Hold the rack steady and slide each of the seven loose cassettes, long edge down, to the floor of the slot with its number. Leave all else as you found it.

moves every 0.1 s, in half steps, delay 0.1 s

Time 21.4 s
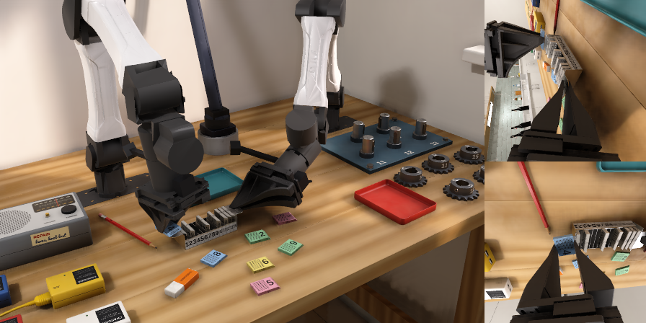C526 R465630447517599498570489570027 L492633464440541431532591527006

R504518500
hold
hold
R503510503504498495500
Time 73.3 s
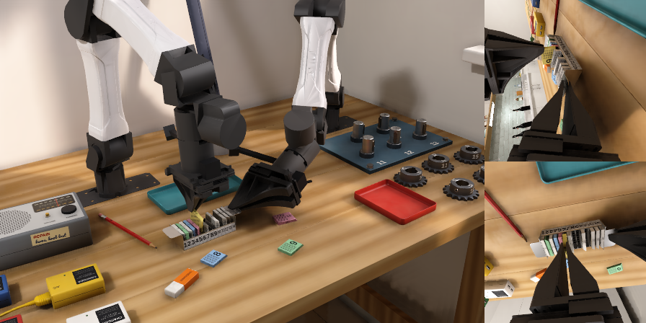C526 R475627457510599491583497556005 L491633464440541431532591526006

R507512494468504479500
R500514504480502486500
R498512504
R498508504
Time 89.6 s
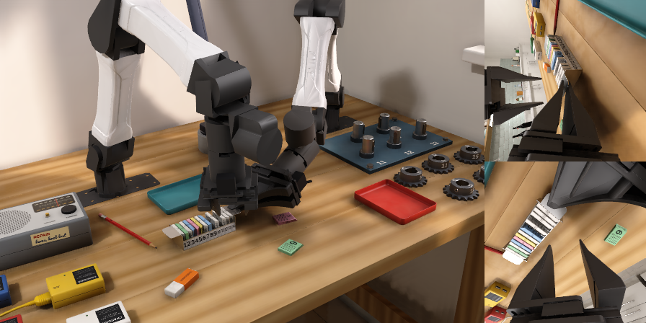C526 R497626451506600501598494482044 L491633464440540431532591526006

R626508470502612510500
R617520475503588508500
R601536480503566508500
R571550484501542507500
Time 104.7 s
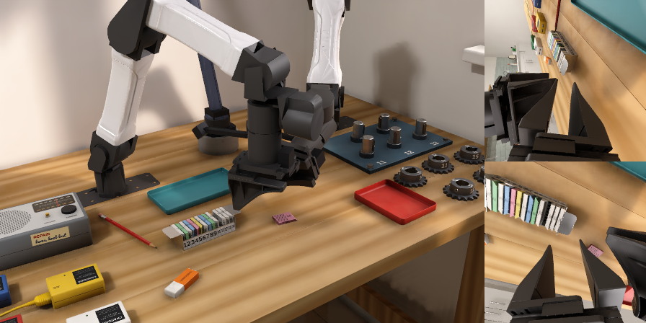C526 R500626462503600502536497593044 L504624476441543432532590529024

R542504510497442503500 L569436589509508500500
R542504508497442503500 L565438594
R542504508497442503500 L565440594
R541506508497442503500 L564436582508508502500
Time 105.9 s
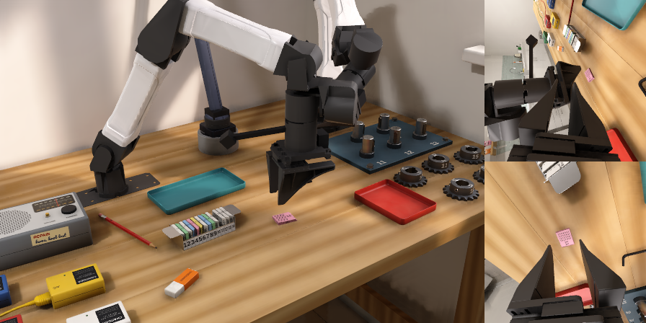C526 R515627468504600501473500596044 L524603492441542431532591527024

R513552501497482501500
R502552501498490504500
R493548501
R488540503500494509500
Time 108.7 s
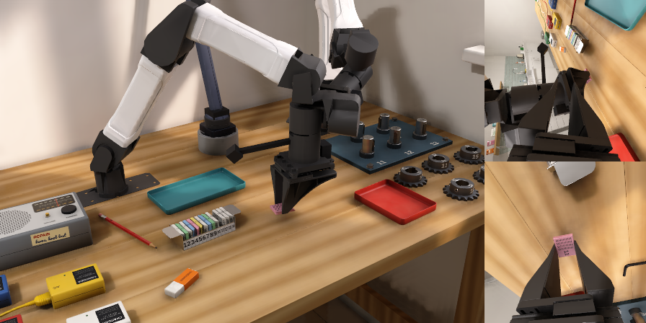C526 R516630466506600501470501595028 L519606489440541432532591526024

R375472460513588491500 L428562421492492503500
R363490457514594493500 L428546417
R369496455513594491500 L426542418488492503500
R377496452510592487500 L421540413488494503500
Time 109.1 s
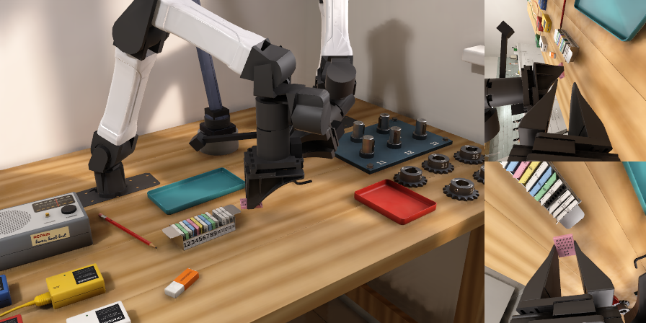C526 R497627460506600503507496600028 L509618482440543433532590529024

R378496449507588485500 L422542411488494503500
R373498446507586485500 L424548417490496502500
R371502445506582487500 L430554426495496502500
R382504450505574489500 L439552437
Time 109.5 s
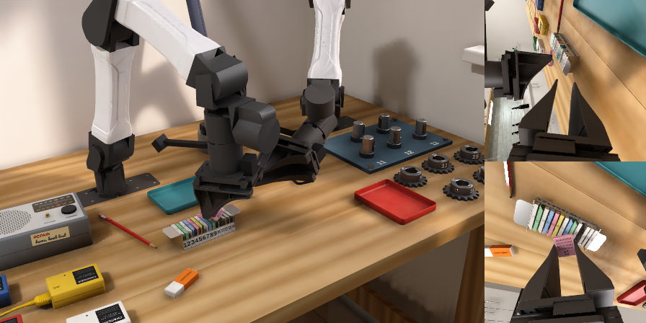C526 R481627453510599503539493592028 L500625474440542432532591528024

R400506459504562491500 L448542450499496502500
R432506471502544492500 L458528457
R459506483500528491500 L465516462497498503500
R481504493499516493500 L470510464
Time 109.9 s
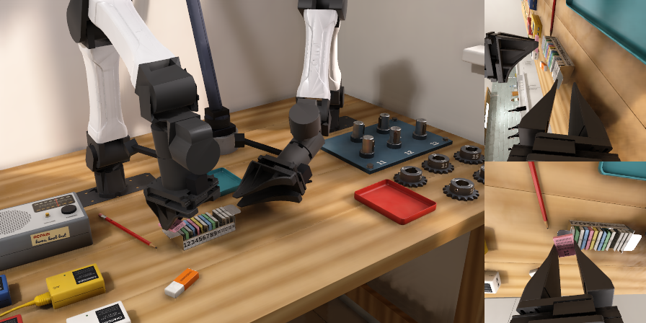C526 R465628446512599502565491576028 L493632469440543433532590529024

L476508467
L479508473
L483508479497498501497
L489512486501498498496
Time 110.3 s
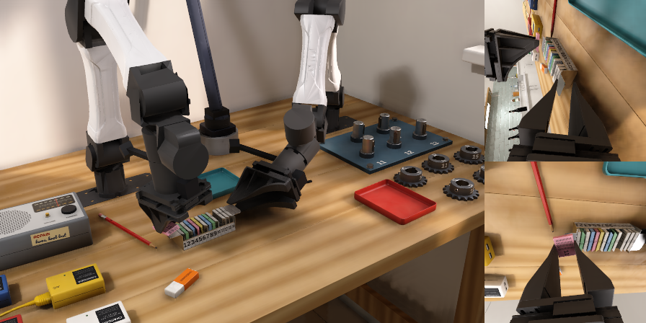C526 R464629446513599502566490574028 L491633466440542432532591528022

L493520492503498497497
L497536501509498495500
L501552512515498491497
L505564518520498489500
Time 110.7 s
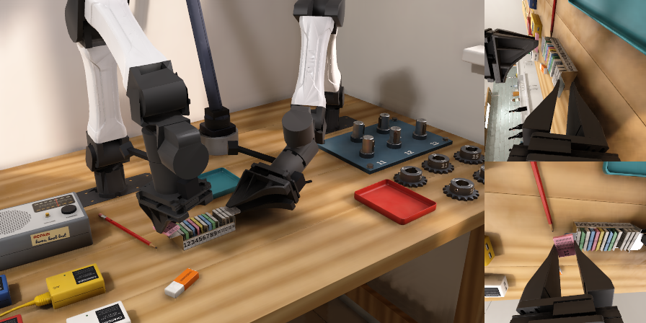C526 R464629446513599502566490574028 L490634465440542432532591528015

L507574523524498487497
L508576526
L508578526525498485497
L508578526
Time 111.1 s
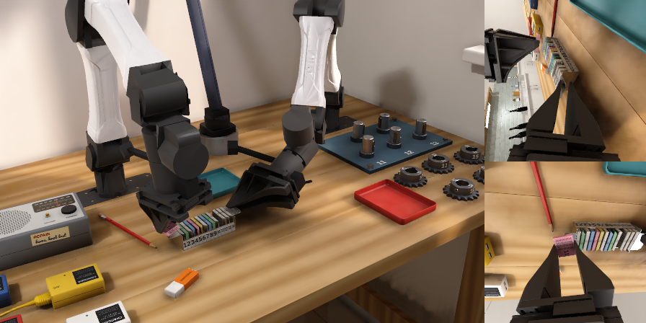C526 R464629446513599502566490574028 L490633465440542432532591527009

L510580527526498486497
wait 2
R507510503503500499500
R509524504506498501500
R509528509507498503500 L511582529526496486508
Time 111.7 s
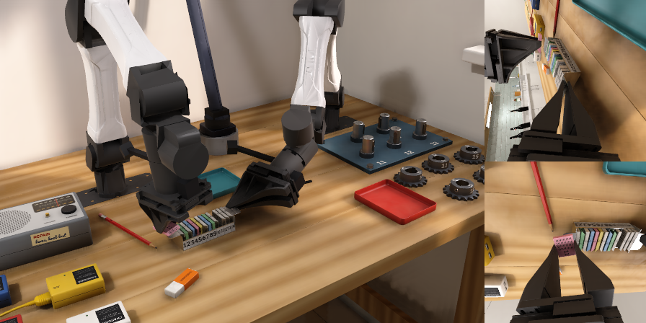C526 R464629446513599502566490575028 L490633465440541432532591527006

R507530510509498504525
R504528511
hold
hold
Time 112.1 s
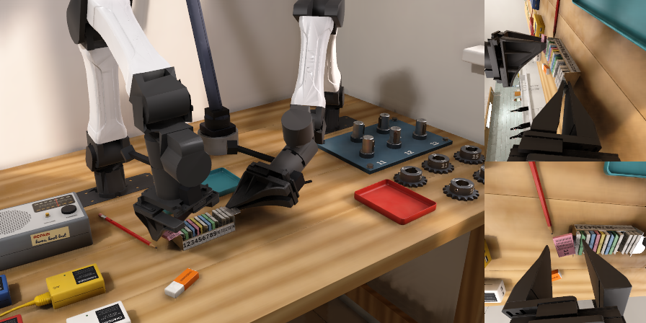C526 R465631446512599504565489575053 L490633465440541432532591527006

R504508506504500495500
R508490506510498478500
R511470505521496455500
R511466509536498431500
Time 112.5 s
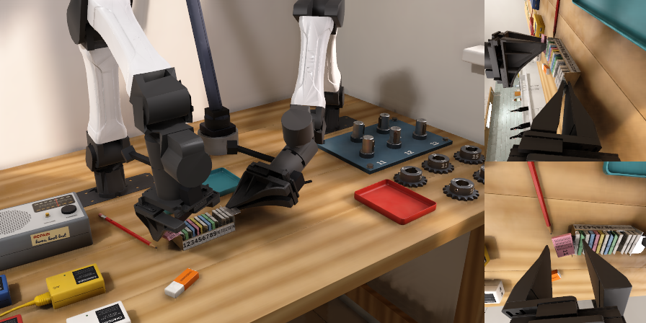C526 R465631446515599506565485574053 L490633465440541432532591527006

R507464514551502409500
R505460513558506397500
R508462512559508391500
R508468510559512391500
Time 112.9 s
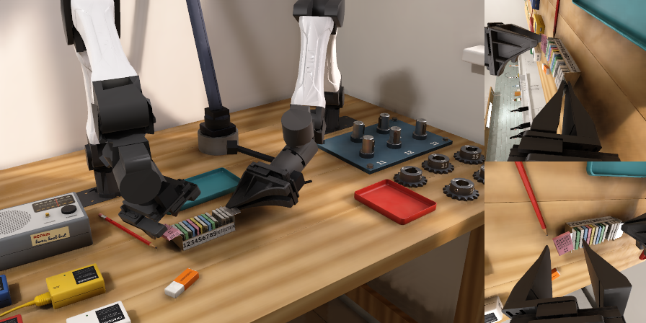C526 R462628446542588520561456566053 L490633465440541432532591527006

R505470509555514393500
R502476505549516408500
R501484503541516424500
R501490498531512446500
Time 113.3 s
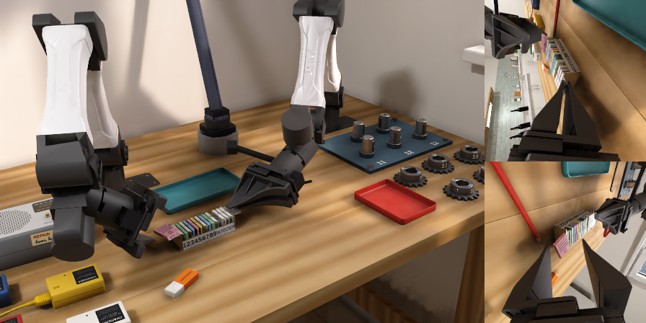C526 R460628447576555536538418543053 L490633465440541432532591527006

R503494499520508465500
R506496505512504479500
R511500509506500487500
R510500511503498493500
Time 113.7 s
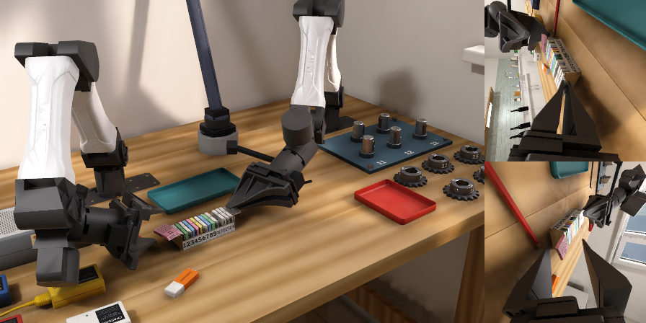C526 R460629448582542538529411536053 L490633465440541432532591527006

hold
R508502510
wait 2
R506496501506502496500
R507490494
hold
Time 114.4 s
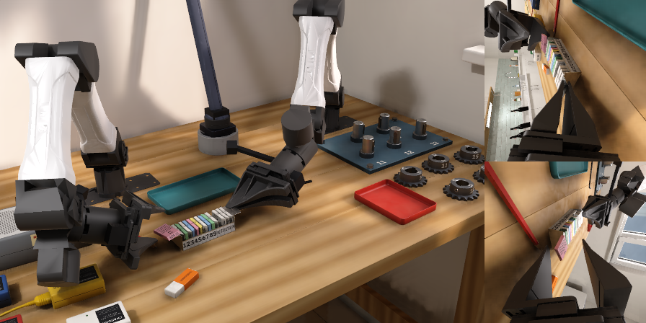C526 R460629448582542539528411536053 L490633465440541432532591527006

R507490494506502496460
R507492494506502496460
R507494494504502495460
R506496496506502496476
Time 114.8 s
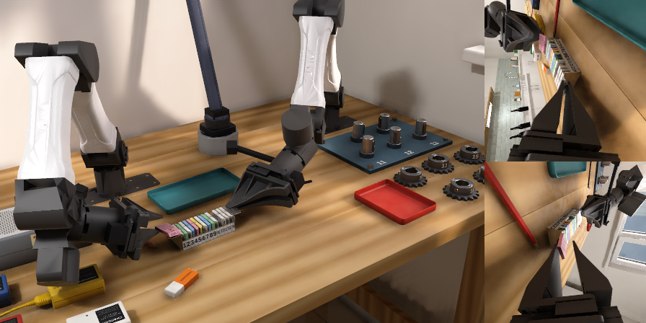C526 R460628448582541539528411536014 L490633465440541432532591527006

hold
R506498496503502497500
R506496496
R507490494499502497500
R507482494494502499500
R503480499495502511500
R500476504495504524500
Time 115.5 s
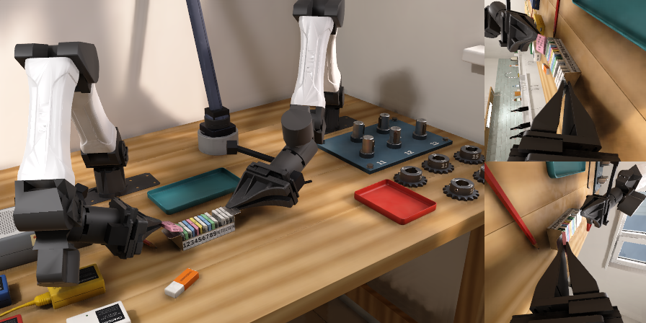C526 R460627448582541539528410535005 L490633465440541432532591527006

R503468503487508543500
R510464502479512561500
R525470503470518574500
R541478501463526586500
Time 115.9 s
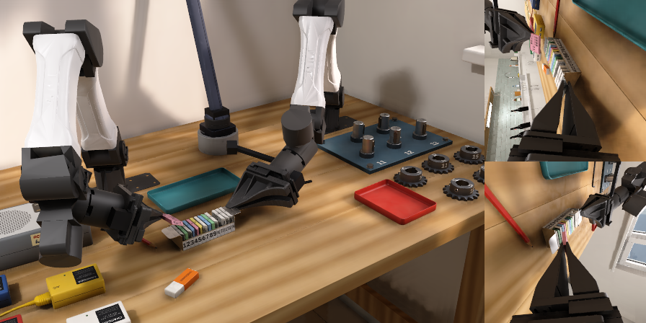C526 R462622449575556534542419541005 L490633465440541432532591527006

R555488505458532591500
R561494510455538594500
R564494514451540592500
R563492516449540591500
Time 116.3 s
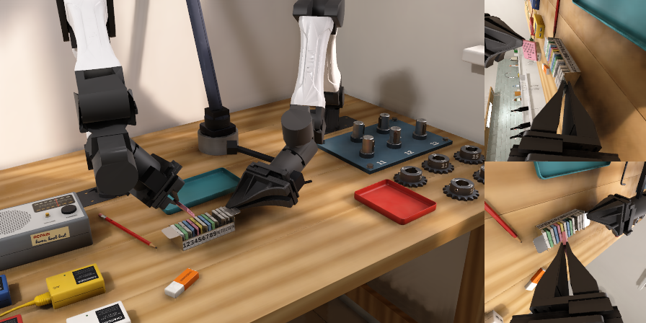C526 R470618453555581521564443552005 L490633465440541432532591527006

R559500525452536590500
R555508534458528586500
R551506528465518567500
R543508522476508548500
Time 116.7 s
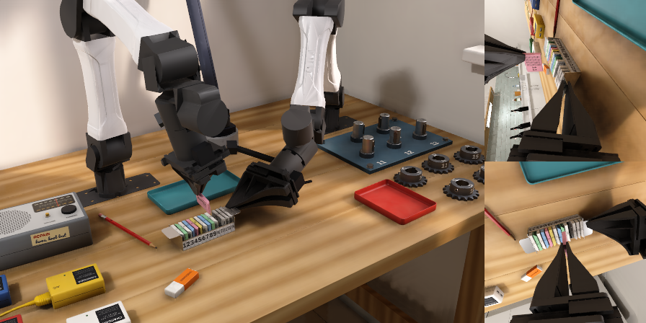C526 R482618460522598500581482556005 L490633465440541432532591527006

R522522514487504534500
R504530511494504522500
R495526502
R494518499498504508500
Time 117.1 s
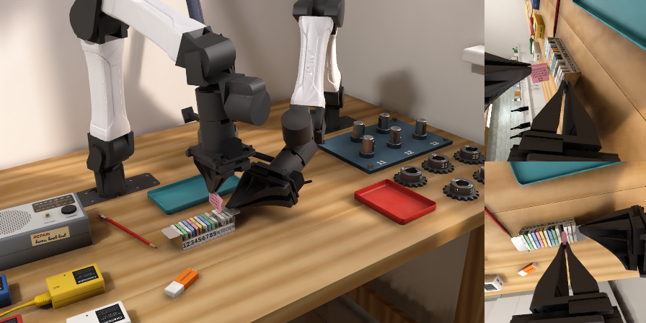C526 R485620463510599495582494556005 L490633465440541432532591527006

hold
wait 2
R497512497505502504500
R496512494510502502500
R496526494
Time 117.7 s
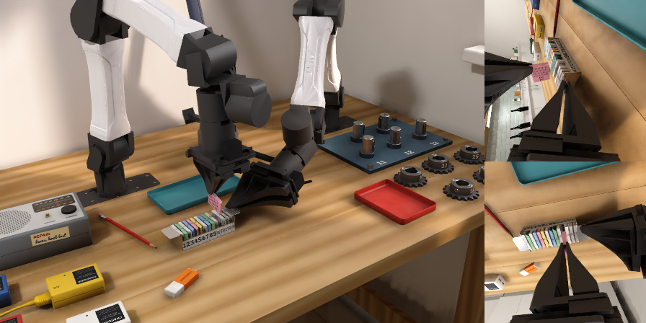C526 R484621462509599495583495555005 L490633465440541432532591527006

R498538495
R502540501508498502500
R506542507
R503538512506494501500
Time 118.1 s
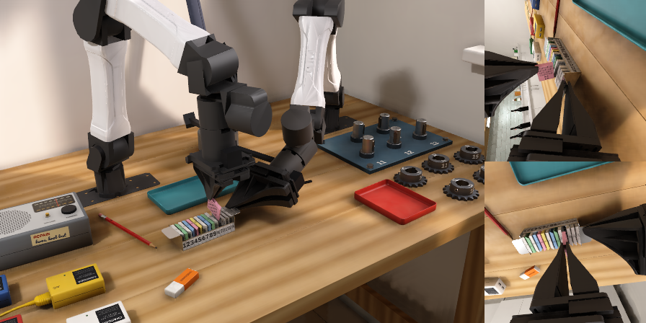C526 R484624462508600497584495554005 L490633465440541432532591527006

R503530512505494502500
hold
hold
hold
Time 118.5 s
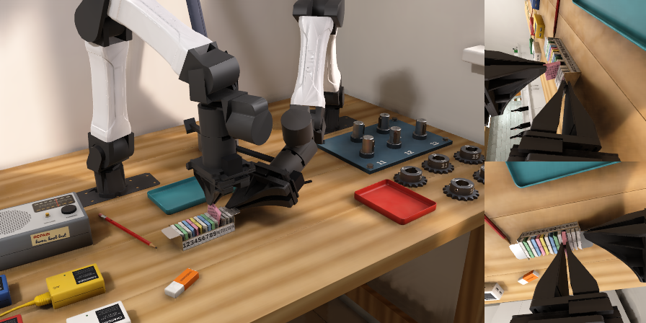C526 R484626462507600498583495555005 L490633465440541432532591527006

R501514507
R500514504
R496516498504498502500
R492518488499500502500
R495512478488502497500
R500506471474502490500
R508504473464504482500
R517498477456504471500
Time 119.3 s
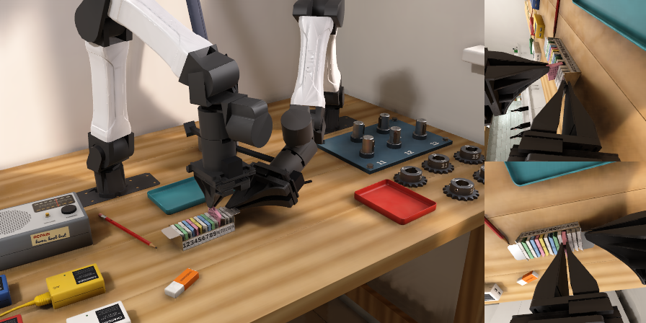C526 R484628461508600496584496555005 L490633465440541432532591527006

R519494482453504468500
R517500486455506468500
R509510495467504476500
R502516505479502484500
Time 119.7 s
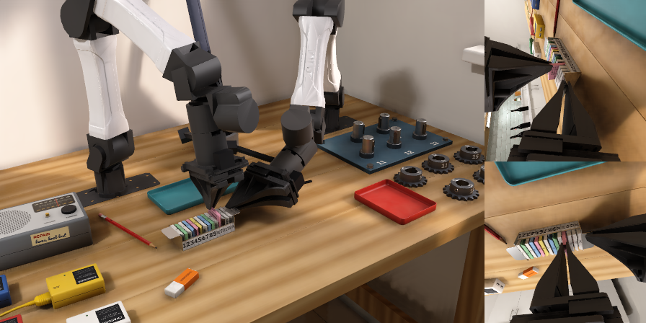C526 R484628462519597482583495556005 L490633465440541432532591527006

R499514506487502490500
hold
hold
hold
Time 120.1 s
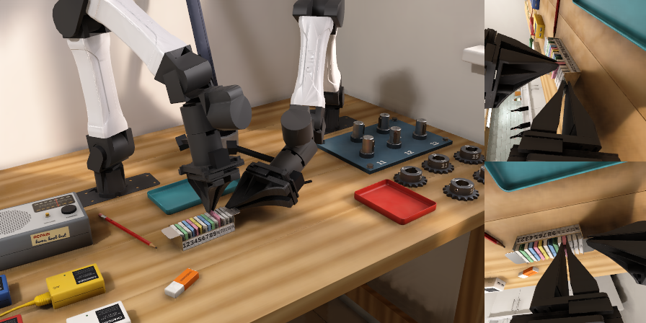C526 R484630463523594476583494556005 L490633465440541432532591527006

R502500501498502499510
R502494501498502499508
R497480501
R493464501499502502500 L513580530526498486518
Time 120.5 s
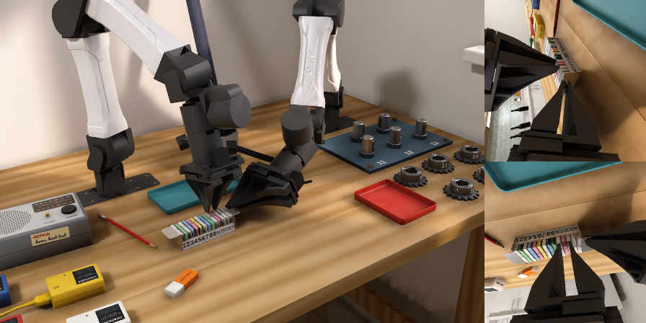C526 R484630463524594476583493556013 L490633465440541432532591527006

R484442497501500503500 L511564525520498489500
R477422492502498501537 L506546520512500492500
R473406483501496498500 L500516509503500497500
R464406482 L499504506498502499500
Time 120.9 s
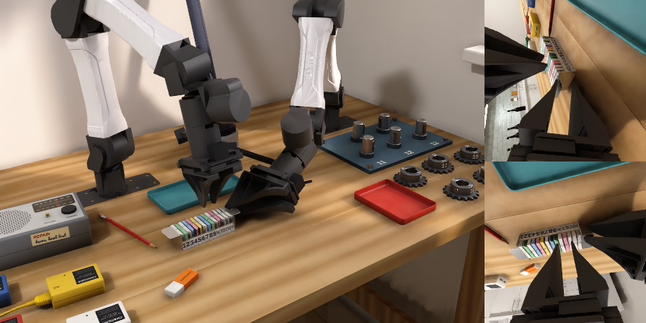C526 R483625463522595477583494556030 L490635465441543432532590529024

R459412483500494500500 L507490508497502501500
R462422487500494500500 L518476513495502502500
R472436489501496498500 L528472521496502500500
R483450488497498497500 L533470533498504499500
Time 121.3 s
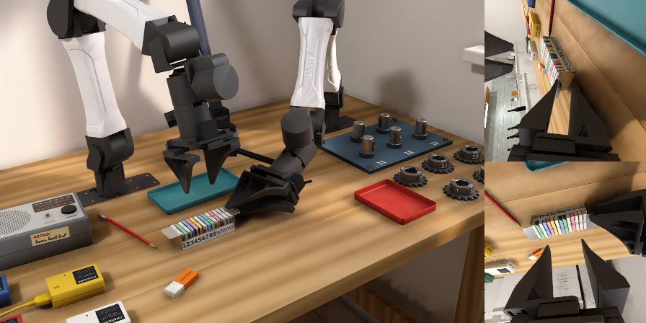C526 R479614459523594476583494555050 L491634466441543432532590529024

L540464538
L542460539498504499526
L545456547
L547456557503506499500
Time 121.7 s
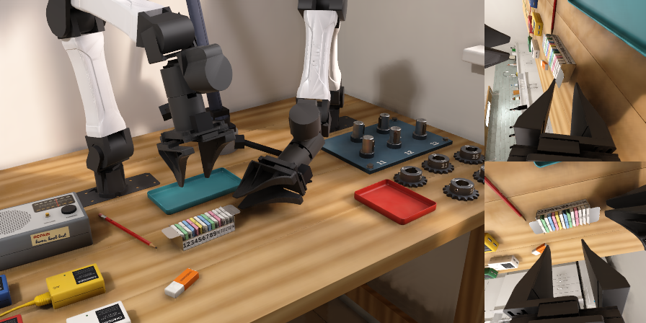C526 R477612458523594475583494555050 L495631469441542431532590528041

L549452560
R501482498498498495500 L551448556503504499500
L544454544502502501500
L532466532500502500500
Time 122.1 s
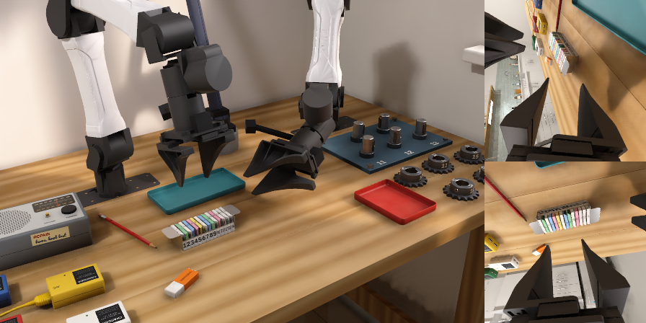C526 R477612458523594476583494555050 L502623475441542431532591527050

L520482524
hold
hold
hold
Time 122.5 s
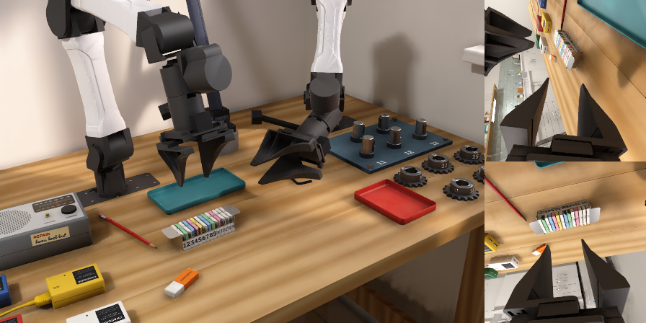C526 R477612458523594476583494555050 L504621476441541431532591527050

hold
hold
hold
hold
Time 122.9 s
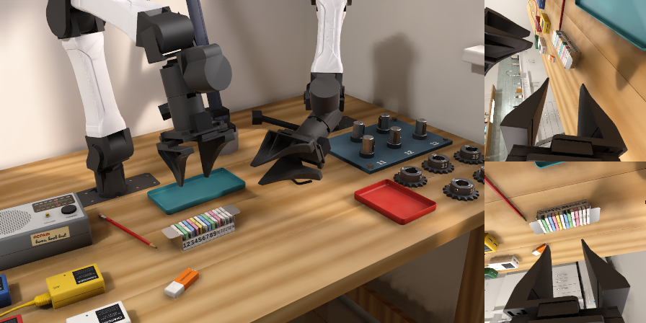C526 R477612458523594476583494555050 L504621477441542431532591527050

hold
hold
hold
hold
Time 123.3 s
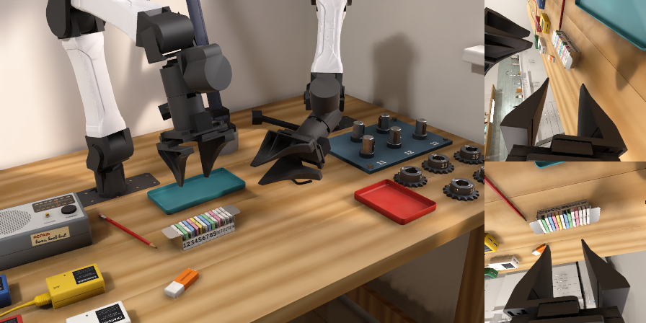C526 R477612458523594476583494555050 L504621477441542431532591527050

done
